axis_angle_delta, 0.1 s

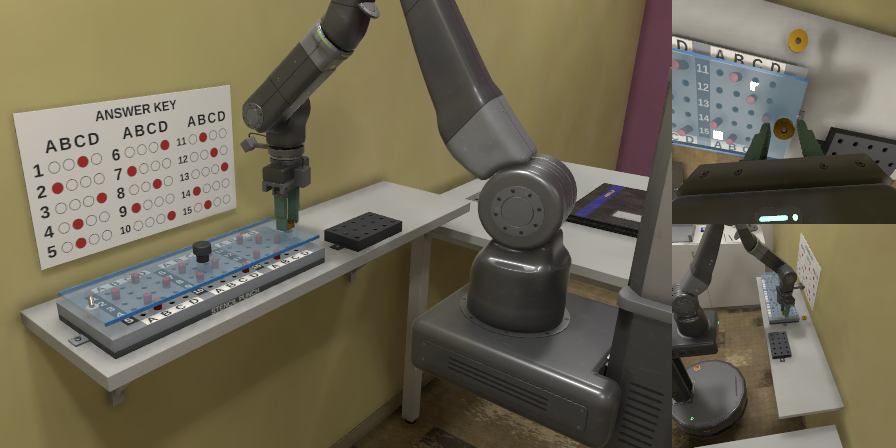R 535 22 71, 0 0 -100, 30 -95 0, 38. Base. Camera -270 814 498, 61 -71 -36, -76 -65 1

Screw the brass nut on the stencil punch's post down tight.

position: 0.0 0.0 -0.1; rotation: 0.00 0.00 1.00 28.0
